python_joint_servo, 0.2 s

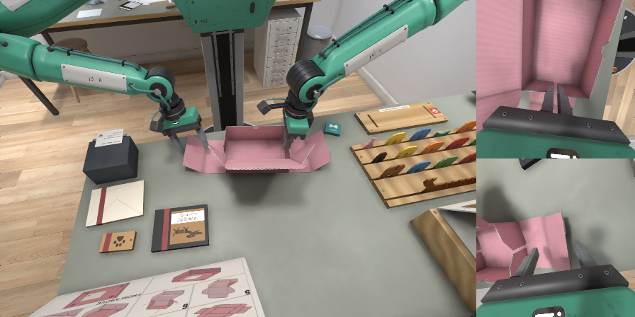R joints 73 54 -110 131 44 -59 102, 417 -171 40, 25 22 -94, -18 -95 -26, 72. L joints 94 31 -121 113 81 -59 -18, 476 108 66, -1 -5 -100, -98 20 0, 9. Torso joints 698. Base. Camera 881 -108 579, -59 10 -80, 19 98 -2
right.servo_j([1.270, 0.937, -1.913, 2.284, 0.769, -1.033, 1.783])
right.gripper.move(0.072)
left.servo_j([1.640, 0.536, -2.120, 1.978, 1.422, -1.028, -0.317])
left.gripper.move(0.009)
torso.move(0.698)
base.move(0.000, 0.000, 0.000)

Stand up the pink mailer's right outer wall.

right.servo_j([1.257, 0.930, -1.922, 2.267, 0.750, -1.020, 1.795])
left.servo_j([1.619, 0.532, -2.131, 1.964, 1.411, -1.016, -0.317])
left.gripper.move(0.013)
torso.move(0.697)
